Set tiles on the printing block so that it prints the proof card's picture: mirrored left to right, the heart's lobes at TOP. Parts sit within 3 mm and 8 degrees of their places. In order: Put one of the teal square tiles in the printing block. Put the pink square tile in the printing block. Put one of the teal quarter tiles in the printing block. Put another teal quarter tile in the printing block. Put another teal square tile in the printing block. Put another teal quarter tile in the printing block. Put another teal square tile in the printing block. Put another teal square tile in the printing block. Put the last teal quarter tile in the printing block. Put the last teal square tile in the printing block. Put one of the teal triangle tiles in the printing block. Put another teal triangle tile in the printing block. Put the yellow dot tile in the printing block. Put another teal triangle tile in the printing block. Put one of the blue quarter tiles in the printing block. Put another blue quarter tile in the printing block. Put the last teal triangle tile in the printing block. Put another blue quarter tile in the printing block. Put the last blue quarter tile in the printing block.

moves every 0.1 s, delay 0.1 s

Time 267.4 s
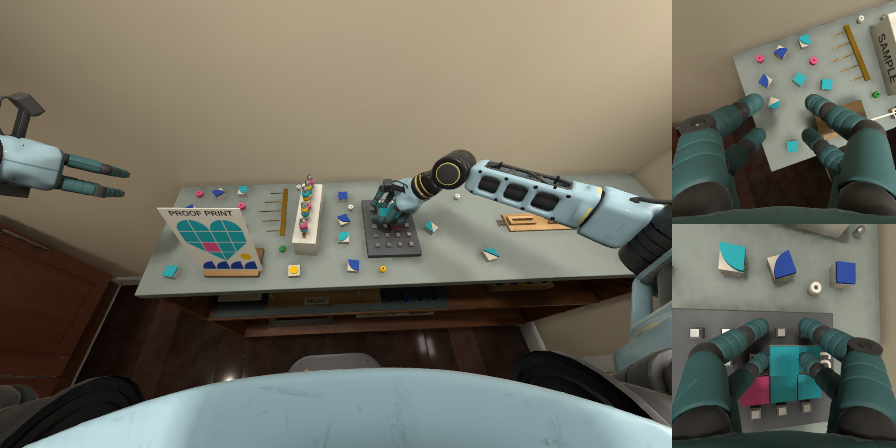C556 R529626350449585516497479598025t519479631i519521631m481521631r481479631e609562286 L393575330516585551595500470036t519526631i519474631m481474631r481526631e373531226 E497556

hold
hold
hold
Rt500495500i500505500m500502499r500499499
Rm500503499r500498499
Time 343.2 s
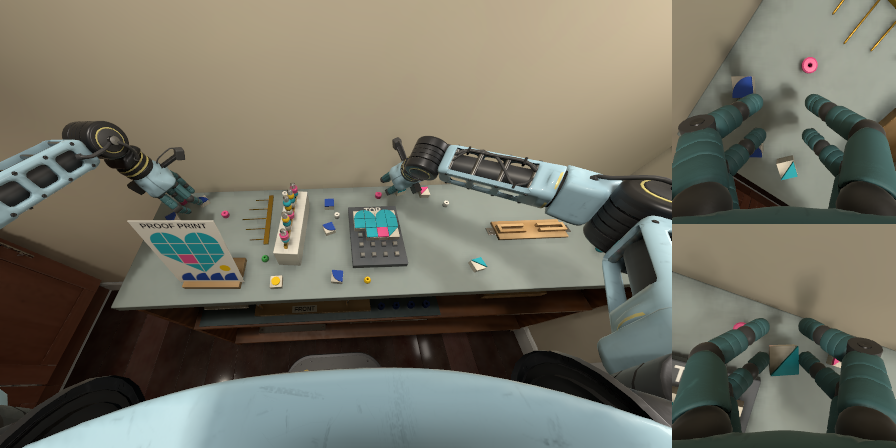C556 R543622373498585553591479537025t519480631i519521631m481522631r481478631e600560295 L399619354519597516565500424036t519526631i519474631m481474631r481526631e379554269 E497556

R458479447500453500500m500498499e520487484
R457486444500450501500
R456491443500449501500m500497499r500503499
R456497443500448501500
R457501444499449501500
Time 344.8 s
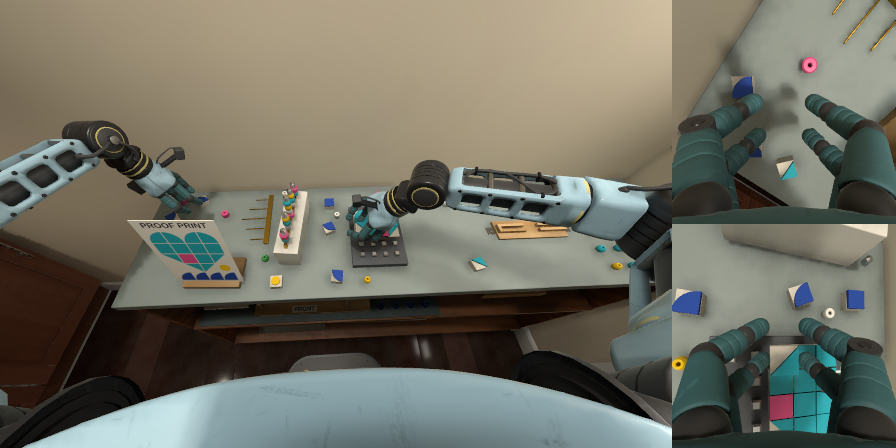C556 R511621334449585516496479598025t519480631i519521631m481521631r481479632e606557291 L399619354519597516565500424036t519526631i519474631m481474631r481526631e379554270 E497556

R501508498m500496499
R501512498m500496500r500504498
R501513499
R501511500
R502508501m500495499
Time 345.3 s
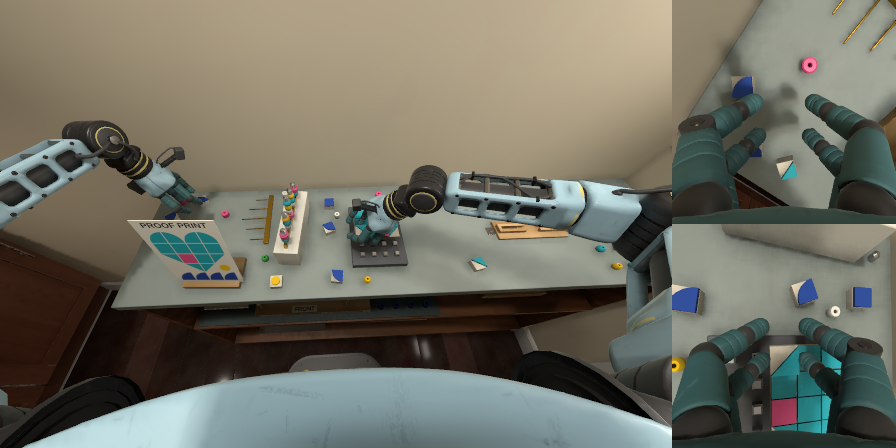C556 R511624334449585516496479598025t519480631i519521631m481522632r481479631e605559291 L399619354519597516565500424036t519526631i519474631m481474631r481526631e379554270 E497556

hold
hold
Rr500505499
R501500499
Rm500495498
hold
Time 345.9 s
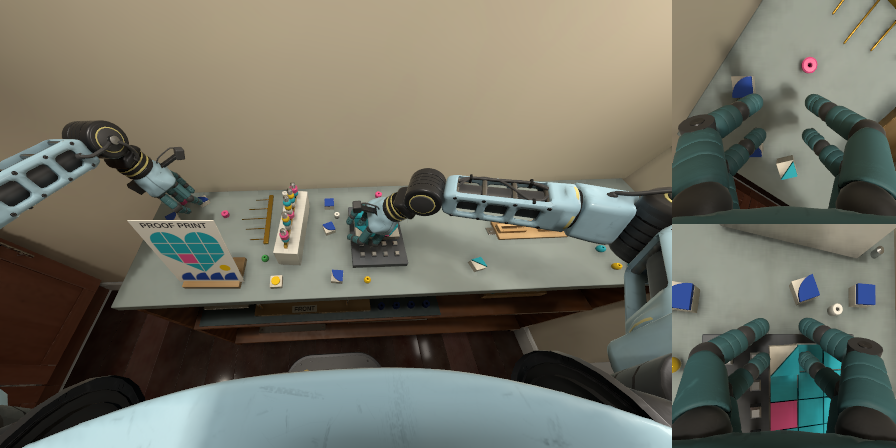C556 R512626335449585516496479598025t519480631i519521631m481521632r481479631e605559291 L399619354519597516565500424036t519526631i519474631m481474631r481526631e379554270 E497556

Rt500494500i500505500m500500498r500499499
Rm500501499
Rm500502499r500498499
Rm500502500r500498500
Ri500501500m500503500r500497500
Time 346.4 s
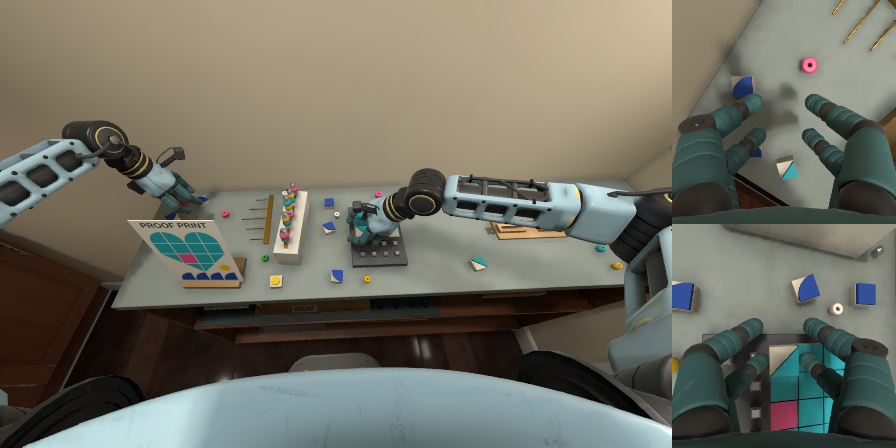C556 R512626335449585516496479598035t519474631i519525631m481523630r481477630e605560291 L399619354519597516565500424036t519526631i519474631m481474631r481526631e379554270 E497556

Rm500503501r500497501
hold
hold
R500491499
R499483498500499500500
R493474492500494497500
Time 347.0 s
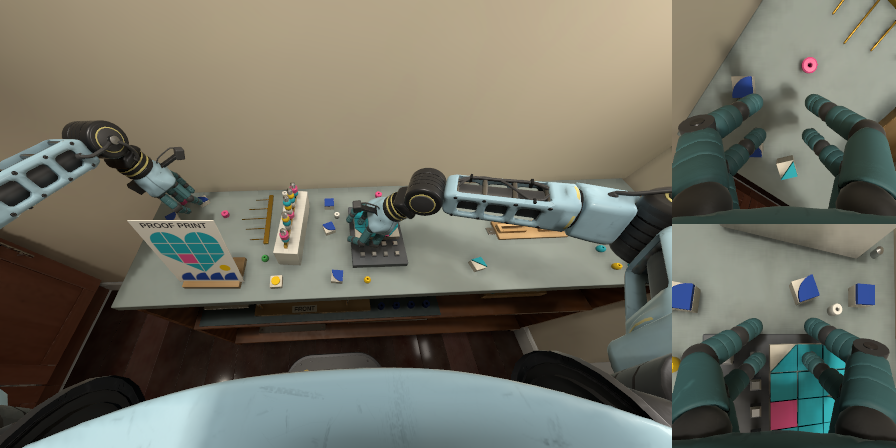C556 R512625335449585516496479598036t519474631i519526631m481526631r481474631e605559291 L399619354519597516565500424036t519526631i519474631m481474631r481526631e379554270 E497556

R485469483500487494500
R473464471501478490500
R463460460503471487500e468479529
R456457453506467486500e459475533
R453455449508465486500e453471534
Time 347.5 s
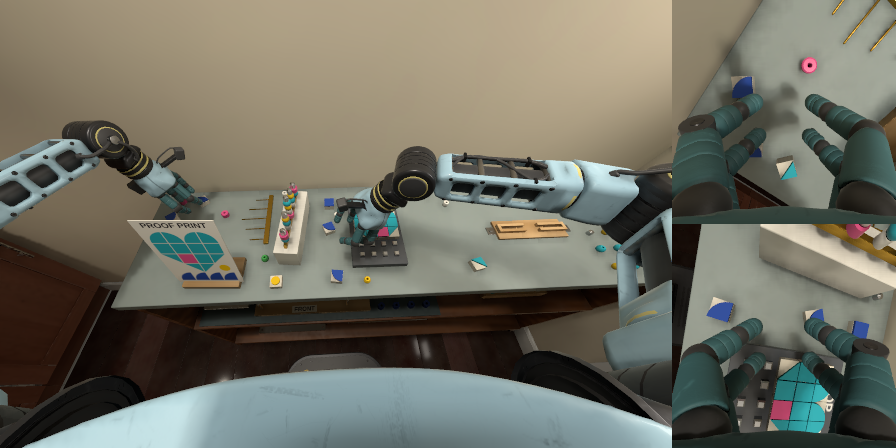C556 R503613326456589507472479594036t519474631i519526631m481526631r481474631e601555295 L399619354518597516565500424036t519526631i519474631m481474631r481526631e378554270 E497556

R452455448509463487500e445471532
R451457450510462488500e438470529
R449466455510459488500e431472525
R447480462510456488500 Le501501503
R447503472509454487500
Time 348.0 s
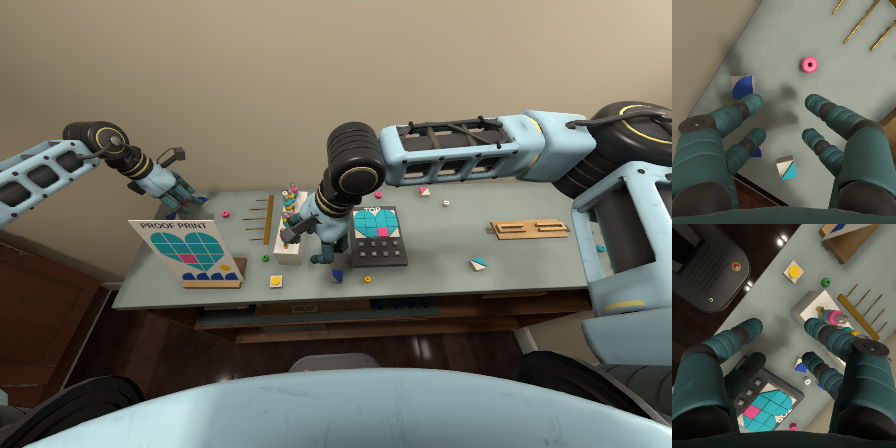C556 R485597308471596500428477565036t519474631i519526631m481526631r481474631e580543308 L399619354518597516565500424036t519526631i519474631m481474631r481526631e379554270 E497556

R449526482508454486500
R454548488507457485500
R461562492506461486500
R469565492505469488500
R478560491504476490500
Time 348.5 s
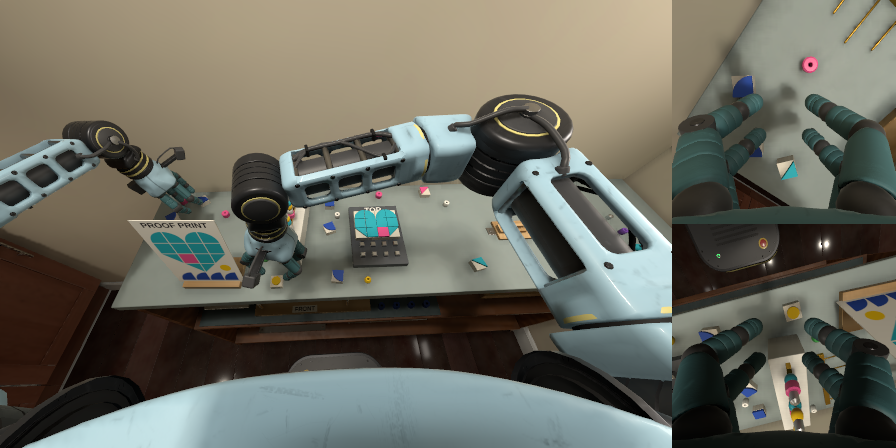C556 R467610302491600498401491513036t519474631i519526631m481526631r481474631e550544311 L399619354519597516565500424036t519526631i519474631m481474631r481526631e379554270 E497556

R486548491503484493500
R491536492502489495500
R496523495
R499512497501497499500
hold
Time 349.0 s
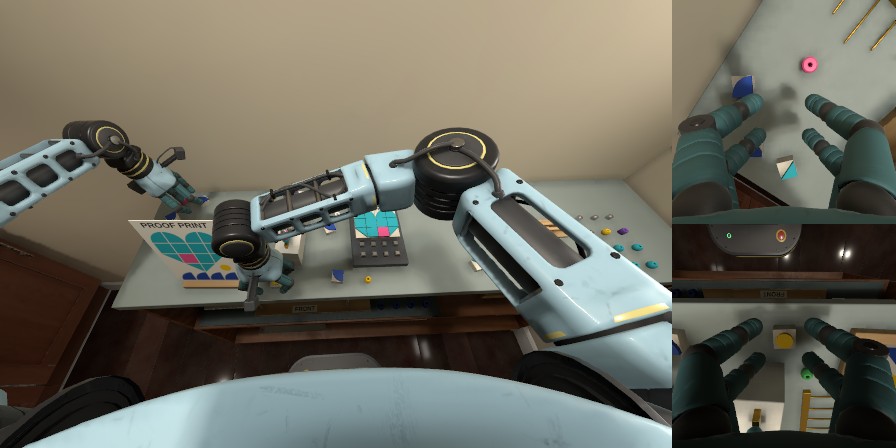C556 R462626299500600499400500493036t519474631i519526631m481526631r481474631e536553308 L399619354519597516565500424036t519526631i519474631m481474631r481526631e379554270 E497556

hold
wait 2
R501504500
R501510500
R501517500e495506498
R501522499
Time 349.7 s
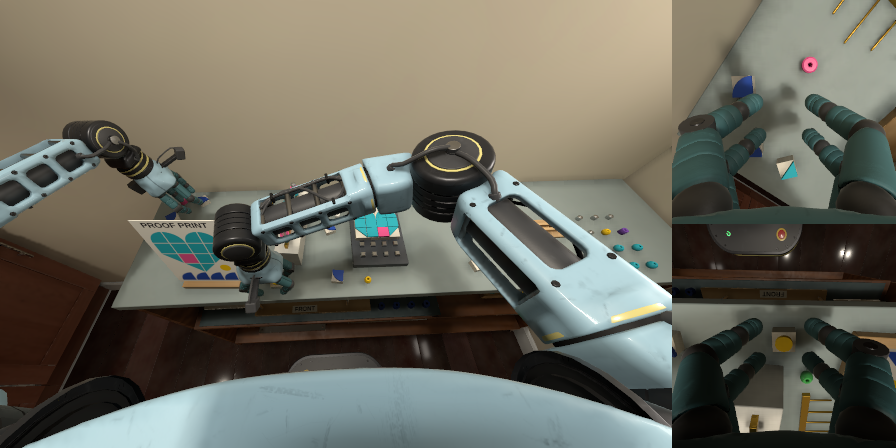C556 R462628299500600500400500493036t519474631i519526631m481526631r481474631e535553308 L399619354519597516565500424036t519526631i519474631m481474631r481526631e379554270 E497556

R501523499
R501520499
R501514499
hold
hold
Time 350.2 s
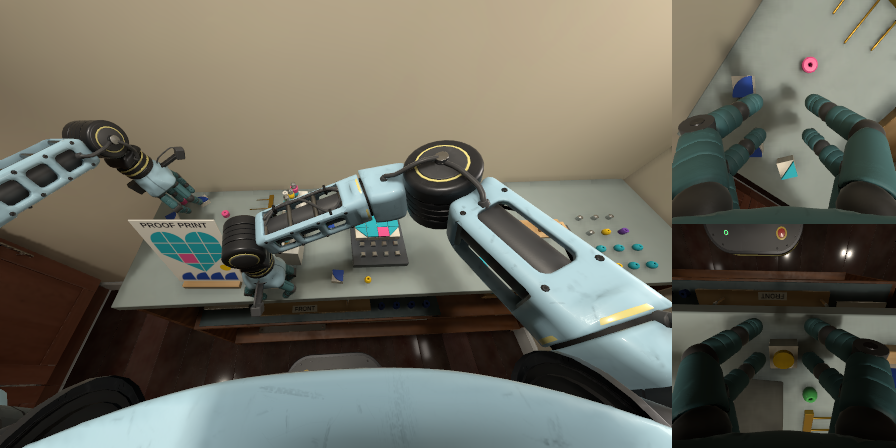C556 R462635299500600500400500493036t519474631i519526631m481526631r481474631e534556307 L399619354519597516565500424036t519526631i519474631m481474631r481526631e379554270 E497556

hold
hold
Rt500505500i500495500m500495500r500505500
hold
Rt500502500i500498500m500498500r500502500
Rt500507498i500489497m500488497r500512497
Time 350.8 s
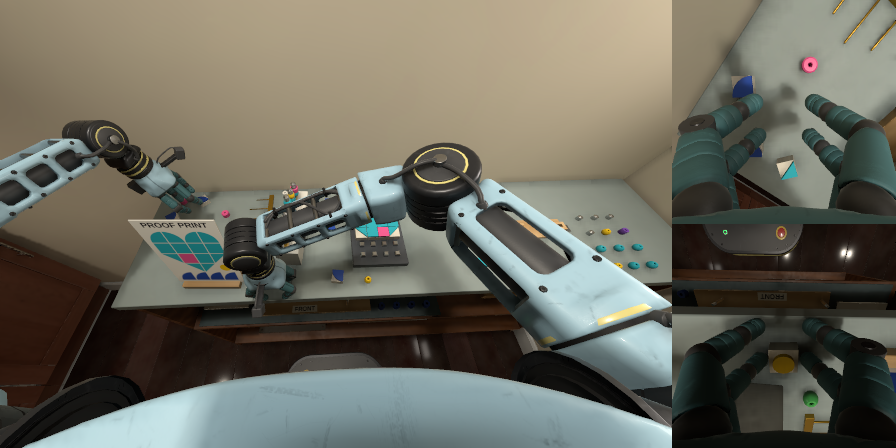C556 R462636299500600500400500493029t519477631i519523631m481523631r481477631e534557307 L399619354519597516565500424036t519526631i519474631m481474631r481526631e379554270 E497556

R501498499t500515495i500478492m500477491r500523491
R501491499t500518493i500473488m500472487r500529487
R501482499t500495502i500507502m500501500r500500501
R503468500i500516506r500499501
R506455500499500499500m500502501
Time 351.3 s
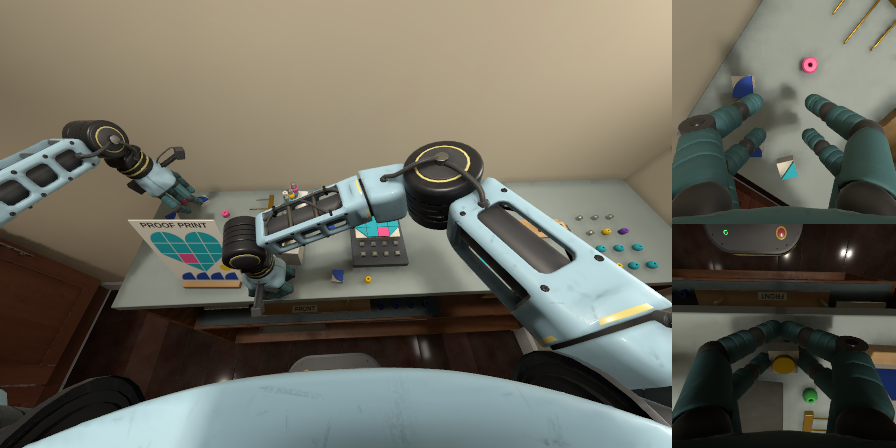C556 R462634299500600500400500493000t519490627i519504625m481520631r481480631e534556307 L399619354519597516565500424036t519526631i519474631m481474631r481526631e379554270 E497556

R513439501497500498500e514471506 Le501501502
R521429502495500496500e519466506
R535427504494501495500m500499500 Le501500502
R548433508494503495500r500502499
R562451515
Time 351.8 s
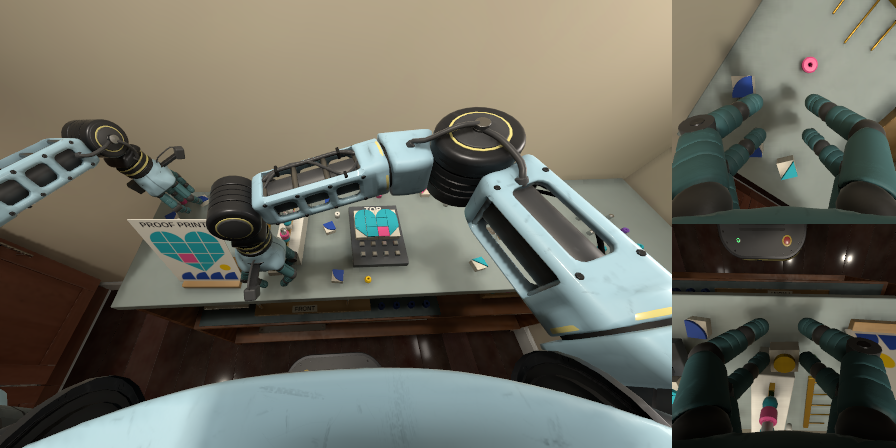C556 R467612300502600496400502493025t519479631i519520631m481522632r481478632e541545310 L399618354519597516565500424036t519526631i519474631m481474631r481526631e379554270 E497556

R573473523498503499500m500498499
R578497530501502501500
R578515535504502502500
R574530537505501502500m500498500
R568540537505501502500
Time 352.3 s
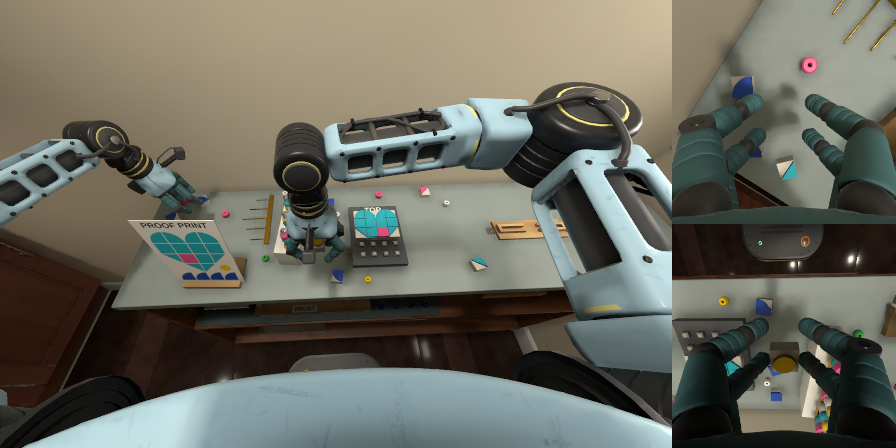C556 R492603309502600495400502497025t519479631i519520631m481522631r481479631e567541311 L399619354519597516565500424036t519526631i519474631m481474631r481526631e379554270 E497556

R557544532504500502500m500497500
R546544526503499501500r500502500e535516487
R534538519m500497499
R524530513
R514519507
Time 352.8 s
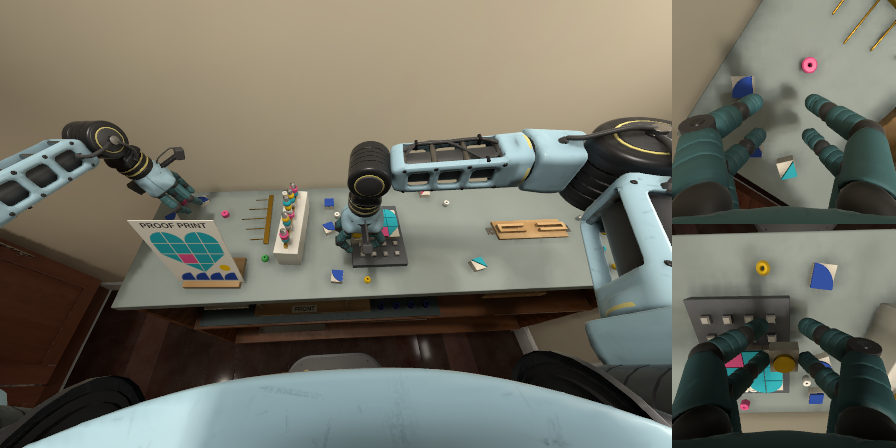C556 R512618321500600499400500497025t519479631i519520631m481521631r481478631e586547305 L399619354519597516565500424036t519526631i519474631m481474631r481526631e379554270 E497556

Rr500503499
hold
Rr500504499
hold
Rm500497499
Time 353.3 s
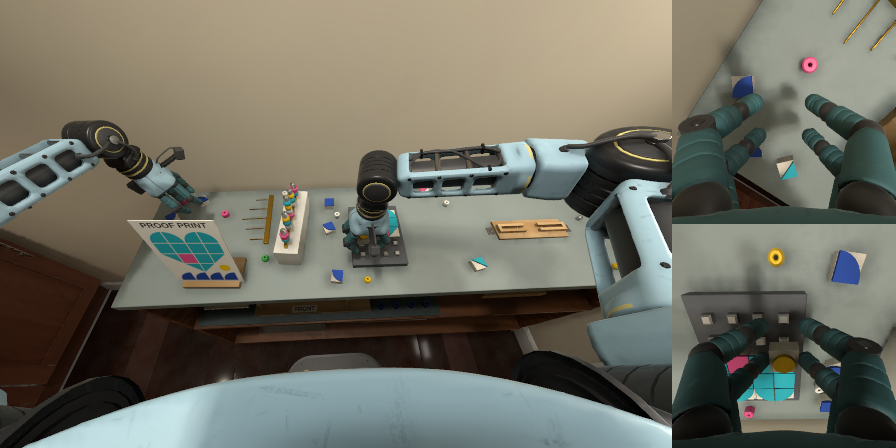C556 R516623323500600500400500497025t519479631i519520631m481521631r481479631e588549305 L399619354519597516565500424036t519526631i519474631m481474631r481526631e379554270 E497556

R501500499
R501505498
R501510498
R501513498
R501514499r500504499
R501512500
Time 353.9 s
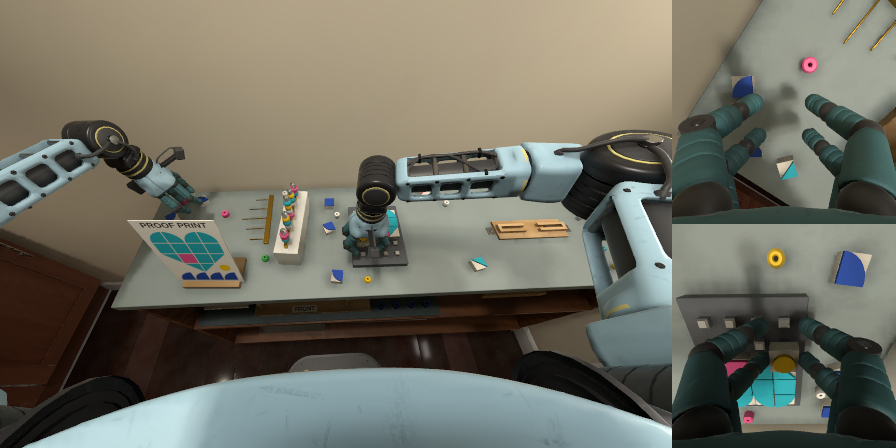C556 R516626323500600500400500497025t519479631i519520631m481521631r481479631e587550305 L399619354519597516565500424036t519526631i519474631m481474631r481526631e379554270 E497556

R501510500
R501508500
R501507500m500496499
hold
hold
